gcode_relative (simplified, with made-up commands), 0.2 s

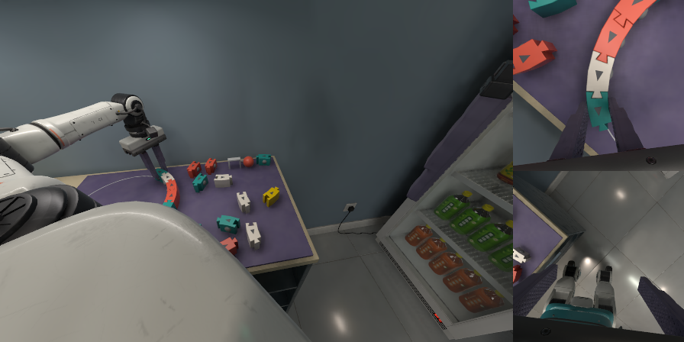R 371 -42 336, 0 0 -100, 0 -100 0, 128. L 213 695 50, 0 0 -100, -94 -33 0, 32. Base. Head 46 40. Camera 129 61 486, 53 55 -64, 72 -70 0

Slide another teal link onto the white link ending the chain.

T2 G91 G1 X0.1 Y0.0 Z-0.3 A0.0 B0.0 C0.0 S44.0
